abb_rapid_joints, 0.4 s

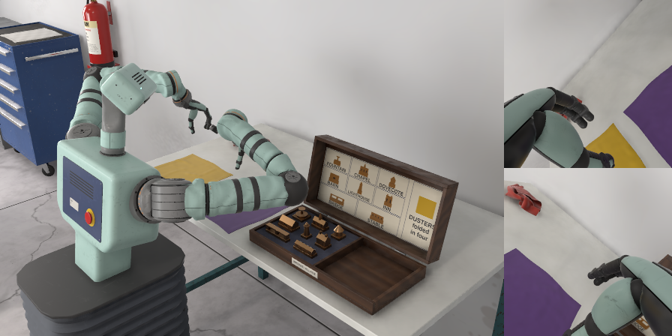R joints 84 50 -48 122 95 -114 120, 491 -56 199, 4 20 -98, 100 5 5, 81, tips 13 -10 103, 18 89 104, 3 90 105. L joints 113 80 -77 125 109 -94 101, 477 181 247, 0 0 -100, -100 1 0, 45, tips 12 -10 104, 18 -69 105, 4 -68 105. Torso joints 200. Base. Camera -559 -1291 953, 59 68 -43, 75 -66 -3
T_ROB_R: MoveAbsJ [84.2,50.3,-47.7,122.0,95.2,-113.7,119.8], vmax, fine, tool0;
T_ROB_R: g_MoveTo 80.6;
T_ROB_R: Set_thumb [12.8,-10.5,103.3];
T_ROB_R: Set_index [17.8,89.1,104.2];
T_ROB_R: Set_middle [3.5,89.7,105.2];
T_ROB_L: MoveAbsJ [113.4,79.8,-76.6,125.2,109.4,-94.1,101.5], vmax, fine, tool0;
T_ROB_L: g_MoveTo 45.5;
T_ROB_L: Set_thumb [12.5,-10.3,104.4];
T_ROB_L: Set_index [17.7,-68.6,105.4];
T_ROB_L: Set_middle [3.7,-68.2,105.3];
Set_torso [200.0];
Set_base [0.0,0.0,0.0];

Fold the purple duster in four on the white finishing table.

T_ROB_R: MoveAbsJ [85.1,50.6,-51.6,122.2,101.8,-125.0,124.8], vmax, fine, tool0;
T_ROB_R: Set_thumb [12.6,-10.3,103.3];
T_ROB_R: Set_index [17.8,89.0,104.3];
T_ROB_R: Set_middle [3.4,89.6,105.3];
T_ROB_L: g_MoveTo 45.3;
T_ROB_L: Set_thumb [12.6,-10.2,104.4];
T_ROB_L: Set_index [17.7,-68.8,105.4];
T_ROB_L: Set_middle [3.7,-68.3,105.3];
